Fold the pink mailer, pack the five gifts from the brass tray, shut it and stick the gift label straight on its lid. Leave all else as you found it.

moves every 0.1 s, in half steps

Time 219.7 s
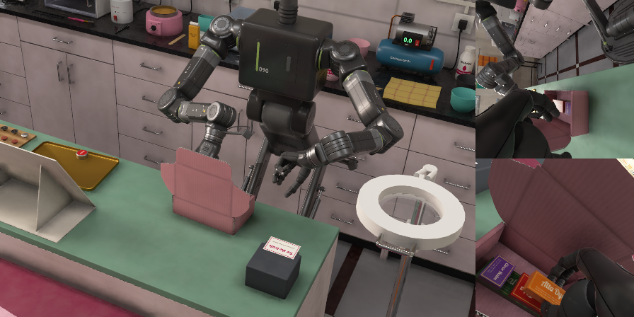C533 R491778641499600501453500412025t515524624i524564625m506564625r490542556l478542551e460753725 L546753610449583477535495406054t515488624i524419625m506418625r490460566l479461560e622730653

R497544497
R497526503t500509498i499495499m500495499
Rt501500500i500499500m500499500
Rt500499500i500501500m500501500
R499498502t500499500i500502500m500502500
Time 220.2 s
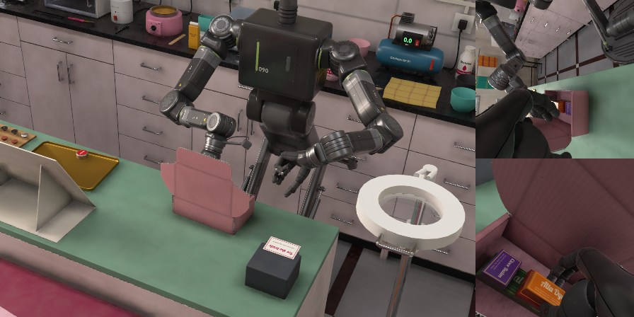C533 R491785640499600500453500412028t516522624i524565626m506565626r490542556l478542551e461756727 L546753610449583477535495406054t515488624i524419625m506418625r490460566l479461560e622730653

Rt500499500i500503500m500503500
Rt500498500i500503500m500503500
Rt500494500i500507500m500508500r500500503l500499503
Rt500496500r500499504
Rt500499500i500505500r500497504l501498506
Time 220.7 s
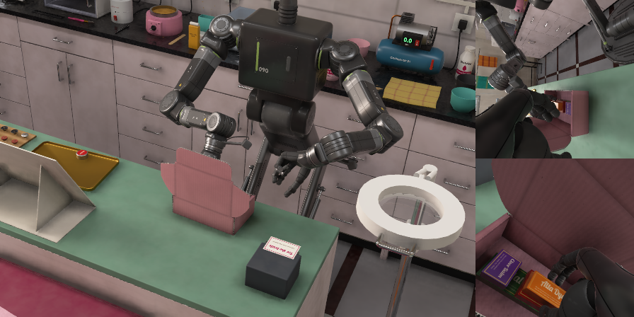C533 R491785640500600500453500412040t515518624i524572626m506573626r490542558l478541553e461756727 L546753610450583477535495406054t515488624i524419625m506418625r490460566l479461560e622730653

Rr500499505
Rm500500499l500500503
Rr500500504l500500502
Rr500500502l500500502
Rr500500502l501499502
hold
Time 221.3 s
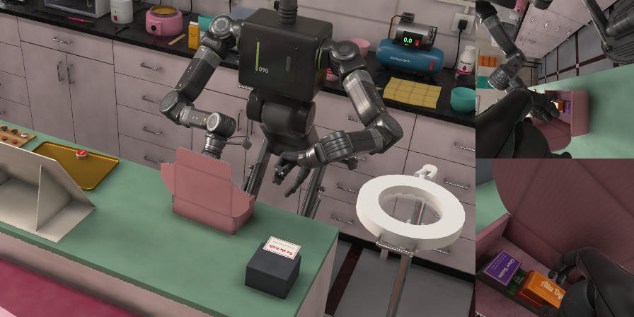C533 R491785640500600500453500412040t516519624i524574626m506574625r490540565l479539559e461756727 L546753610449583477535495406054t515488624i524419625m506418625r490460566l479461560e622730653

Rr500500501
hold
hold
R497496503
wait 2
R499498502
hold
R499492504
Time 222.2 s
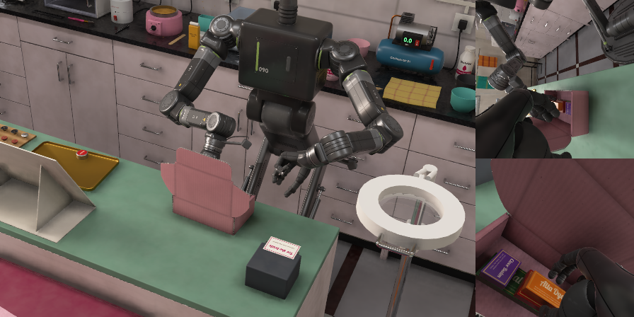C533 R491784640500600500453500412040t516519624i524574626m506574625r490540566l479539559e460756727 L546753610449583477535495406054t515488624i524419625m506418625r490460566l479461560e622730653

R494458515
R482424528
R451430545e451478520
R423458558e435486549
R404484566e430492570
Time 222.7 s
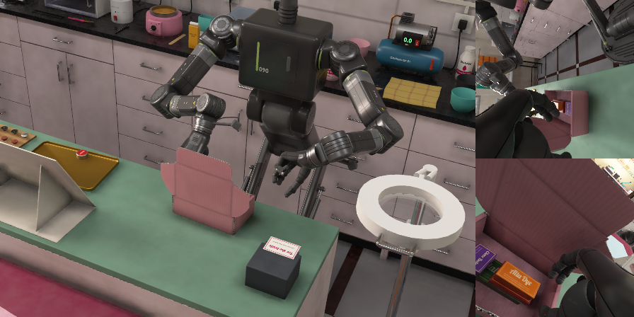C533 R480772650499600500453499412040t516519624i524574626m506574625r490540566l479539559e452752732 L546753610449583477535495406054t515488624i524419625m506418625r490460566l479461560e622730653

R402492565t499498500i500503500m500503500
R403496563t499495500i500505500m500505500
R403496563t500498500i500502500m500503500
R401498561t500495500i500504500m500505500
R400498558
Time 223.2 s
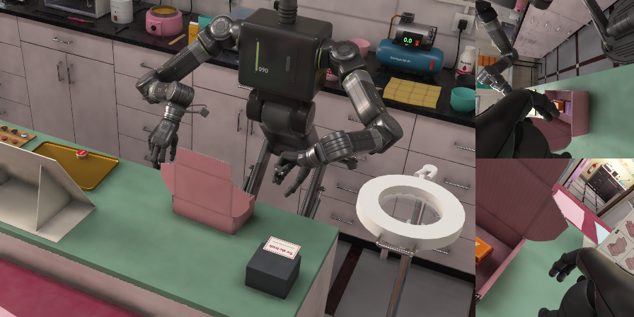C533 R455772665500600500453500412050t515515624i524579626m506580625r490540566l479539559e437750753 L546753610449583477535495406054t515488624i524419625m506418625r490460566l479461560e622730653

R398500558
R400498556e458462586
R400500556e463456585
R398498556
R398500558
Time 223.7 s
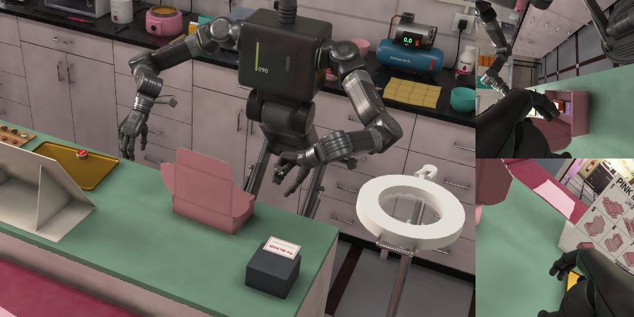C533 R429772679500600500453500412054t515513624i524581626m506582625r490540566l479539559e427741775 L546753610450583477535495406054t515488624i524419625m506418625r490460566l479461560e622730653

R398500558
R400500556
R400498556
R400498556
R401500554
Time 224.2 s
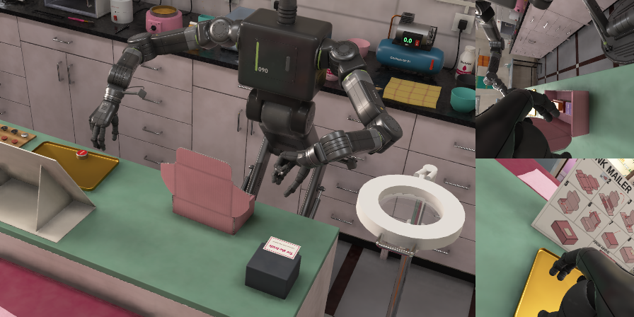C533 R403772693500600500453500412054t515512624i524581626m506582625r490540566l479539559e423729792 L546753611450583477535495406054t515488624i524419625m506418625r490460566l479461560e622730653

R403506555
R402516557
R407530556
R416540550
R450528532
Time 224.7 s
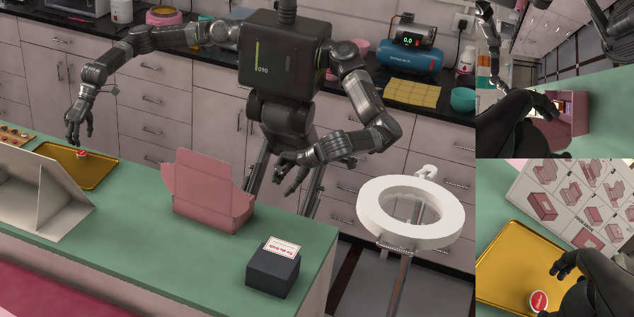C533 R380779706500600500453500412054t515512624i524581626m506582625r490540566l479539559e423723798 L546753611450583477535495406054t515488624i524419625m506418625r490460566l479461560e622730653

R482510514
hold
hold
hold
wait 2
R504498499
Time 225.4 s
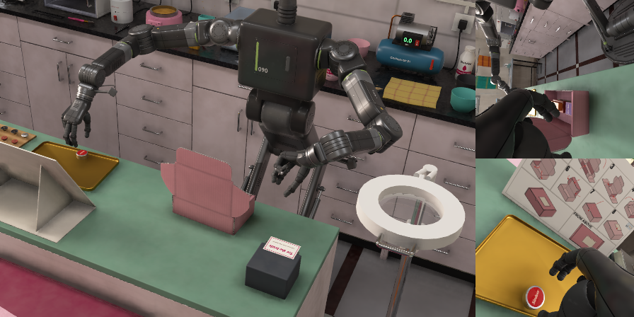C533 R379780707500600500453500412054t515512624i524581626m506582625r490540566l479539559e423723798 L546753611450583477535495406054t515488624i524419625m506418625r490460566l479461560e622730653

R507496498
hold
hold
hold
R501530502
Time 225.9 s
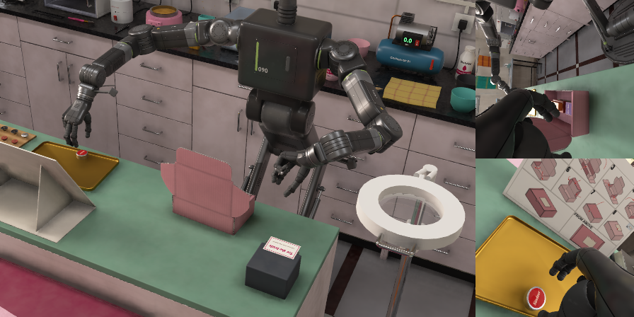C533 R379780707500600500453500412054t515512624i524581626m506582625r490540566l479539559e423723798 L546753611450583477535495406054t515488624i524419625m506418625r490460566l479461560e622730653

R501560504
R503570503 L502498501
R501554502
R502532501
R502510501
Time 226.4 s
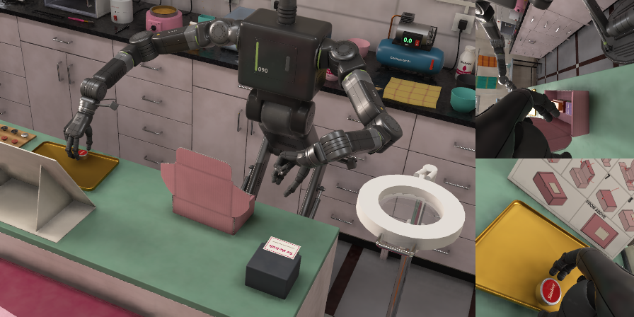C533 R379794707500600500453500412054t515512624i524581626m506582625r490540566l479539559e425730797 L545753610450583477535495406054t515488624i524419625m506418625r490460566l479461560e622730653

hold
Rt500502500i500497500m500498500
Ri500495500m500495500
Ri500495500
Rt500501500i500494500m500495500
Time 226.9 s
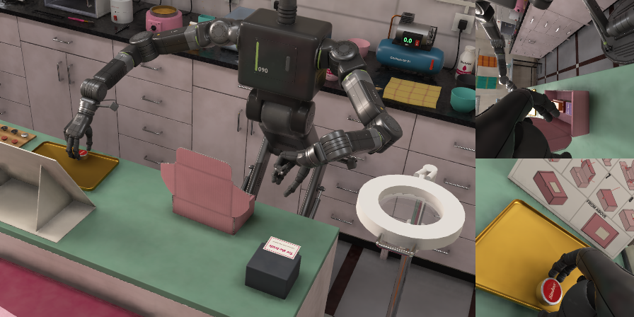C533 R379794707500600500453500412049t515513624i524576626m506577625r490540566l479539559e425730797 L546752611450583477535495406054t515488624i524419625m506418625r490460566l479461560e622730653

Ri500494500m500496500
Ri500494500m500496500
Ri500494500m500496500
Ri500494500m500496500
Ri500494500m500496500
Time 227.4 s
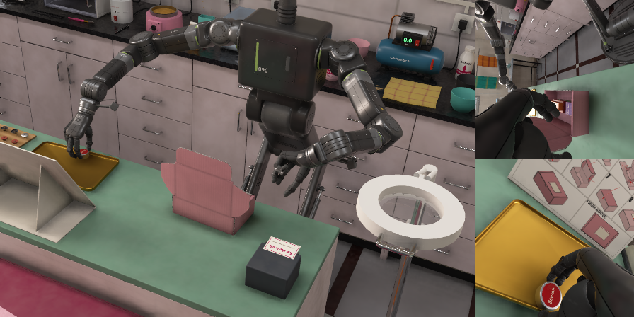C533 R379794707500600500453500412042t515513625i524567626m506571625r490540566l479539559e425730797 L546752611450583477535495406054t515488624i524419625m506418625r490460566l479461560e622730653

Ri500494500m500496501
Ri500499499m500496500
Rt500501500i499500499m500495500
Rm500494500
Rt500503500i499498500m501500500
